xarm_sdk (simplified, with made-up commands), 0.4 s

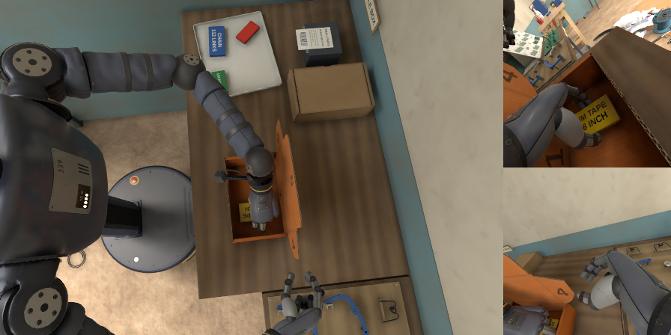R 578 -258 184, 13 81 -57, 99 -17 0, 22, tips 15 28 124, 23 65 125, 6 65 125, -10 40 66, -21 39 60. L 503 -81 17, 0 0 -100, 0 100 0, 54, tips 15 -9 124, 24 -77 125, 6 -78 125, -10 -42 56, -22 -41 51. Base. Camera 474 -149 902, 3 23 -97, 99 -12 0
right.set_servo_cartesian([578.2, -258.4, 183.6, -179.8, -55.0, 80.3])
right.set_gripper_position(199)
right.move_thumb(15.0, 27.9, 124.4)
right.move_index(23.5, 65.2, 125.3)
right.move_middle(6.5, 65.5, 125.1)
right.move_ring(-10.4, 40.1, 66.1)
right.move_little(-21.3, 38.9, 59.7)
left.set_servo_cartesian([502.9, -81.2, 17.2, -179.8, 0.1, -179.8])
left.set_gripper_position(480)
left.move_thumb(14.6, -8.6, 124.3)
left.move_index(23.9, -77.3, 125.3)
left.move_middle(6.4, -78.4, 125.0)
left.move_ring(-10.0, -42.4, 56.1)
left.move_little(-21.7, -41.2, 50.8)
base.move(0.0, 0.0, 0.0)

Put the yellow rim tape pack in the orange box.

right.set_servo_cartesian([578.8, -258.9, 183.3, -179.7, -55.0, 80.2])
right.set_gripper_position(201)
right.move_thumb(15.2, 28.3, 124.5)
right.move_index(23.6, 65.3, 125.3)
right.move_middle(6.4, 65.4, 125.2)
right.move_ring(-10.5, 40.2, 66.1)
right.move_little(-21.0, 38.8, 60.0)
left.set_servo_cartesian([503.0, -80.9, 14.0, -180.3, 0.1, -179.9])
left.set_gripper_position(713)
left.move_thumb(15.6, 1.0, 124.3)
left.move_index(23.8, -95.9, 125.2)
left.move_middle(6.4, -95.4, 124.9)
left.move_ring(-9.9, -40.2, 62.5)
left.move_little(-21.7, -39.2, 55.8)
